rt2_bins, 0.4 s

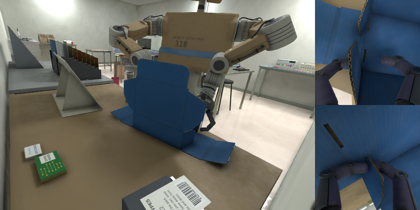R 469 -86 8, 45 22 -87, 46 77 44, 0, tips 0 -7 122, 0 6 133. L 437 121 30, 56 -13 -82, -4 -99 13, 48, tips 0 33 130, 0 -32 130. Base. Camera 1021 177 352, -87 -33 -38, -38 92 8

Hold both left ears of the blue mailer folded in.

0 128 128 128 128 128 128 255 128 128 128 128 128 128 149 143 118 152 109 103 176 128 125 128 128 132 128 128 128 128
